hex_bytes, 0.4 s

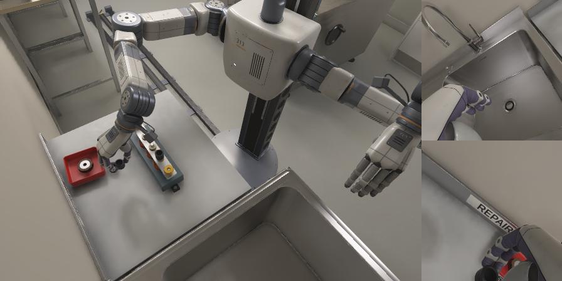R -242 736 433, 0 100 0, -82 0 -58, 20, tips 15 28 124, 24 63 125, 6 63 125, -9 40 58, -21 39 53. L 394 562 330, 0 100 0, 67 0 74, 96, tips 15 12 123, 21 -106 124, 4 -106 125, -13 -107 122, -28 -104 102. Base. Camera 1673, 4 81 58, 100 -5 0

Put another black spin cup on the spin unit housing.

7BB4066B7800800800F2D8028287FF7FD7E17F58027E27FE7F580D7E8800800800800800800800800800000800800800800800800800800800800800800800800800800800800
